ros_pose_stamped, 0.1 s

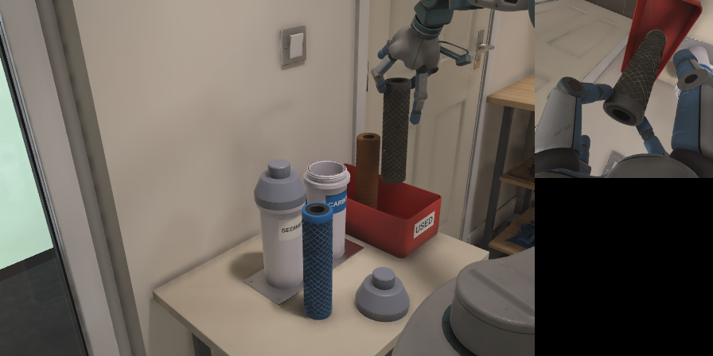R 409 -476 403, 43 -35 -83, 64 77 0, 53, tips 0 -35 156, 98 0 155, 0 37 157, -97 0 156. Camera 6 592 716, 53 -73 -43, -82 -57 -5
pose: {position: {x: 0.4095, y: -0.4760, z: 0.4034}, orientation: {x: 0.325, y: 0.900, z: -0.098, w: 0.273}}
gripper: {position: 0.0527}
thumb: {thumb_x: 0.0000, thumb_y: -0.0346, thumb_z: 0.1560}
index: {index_x: 0.0977, index_y: 0.0000, index_z: 0.1554}
middle: {middle_x: 0.0000, middle_y: 0.0371, middle_z: 0.1572}
ring: {ring_x: -0.0975, ring_y: 0.0000, ring_z: 0.1562}

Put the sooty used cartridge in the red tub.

pose: {position: {x: 0.4015, y: -0.4876, z: 0.3802}, orientation: {x: 0.350, y: 0.890, z: -0.105, w: 0.275}}
gripper: {position: 0.0378}
thumb: {thumb_x: 0.0000, thumb_y: -0.0106, thumb_z: 0.1461}
index: {index_x: 0.0974, index_y: 0.0000, index_z: 0.1555}
middle: {middle_x: 0.0000, middle_y: -0.0010, middle_z: 0.1372}
ring: {ring_x: -0.0974, ring_y: 0.0000, ring_z: 0.1562}
